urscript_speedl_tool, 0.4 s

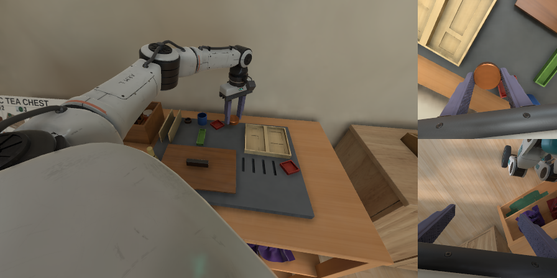R 366 230 -229, 0 100 0, -66 0 76, 128. L 107 448 596, 1 100 1, -86 1 -51, 53. Base. Head 49 44. Camera 532, 0 69 72, 100 0 0

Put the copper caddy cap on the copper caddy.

speedl(in_tool([0.000, 0.000, 0.000, 0.00, 0.00, 0.00]), a=5) # right
rq_move(0) # right
speedl(in_tool([-0.093, 0.112, -0.130, 0.00, 0.00, -0.62]), a=5) # left
rq_move(169) # left
set_base([0.000, 0.000, 0.000])
set_head([0.00, 0.00])
